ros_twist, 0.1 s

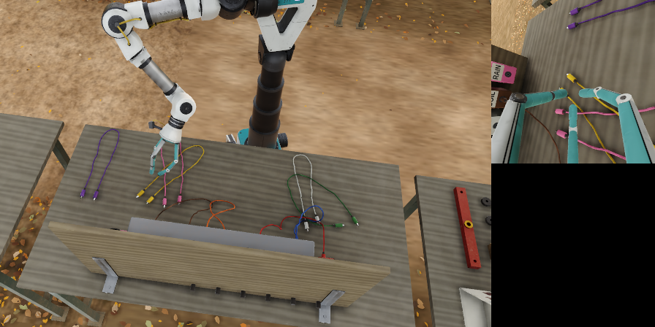R 353 -571 80, 47 -52 -71, -48 53 -70, 25, tips 0 -19 200, 16 10 200, -17 9 200. Base. Camera 1186 -473 1426, -50 16 -85, 23 97 5

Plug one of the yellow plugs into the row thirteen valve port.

twist: {linear: {x: 0.027, y: -0.045, z: -0.023}, angular: {x: 0.00, y: 0.01, z: -0.04}}
gripper: {position: 0.024}
thumb: {thumb_x: 0.000, thumb_y: 0.015, thumb_z: 0.009}
index: {index_x: -0.017, index_y: -0.013, index_z: 0.000}
middle: {middle_x: 0.024, middle_y: -0.015, middle_z: 0.001}
cmd_vel: {linear: {x: 0.000, y: 0.000}, angular: {z: 0.00}}
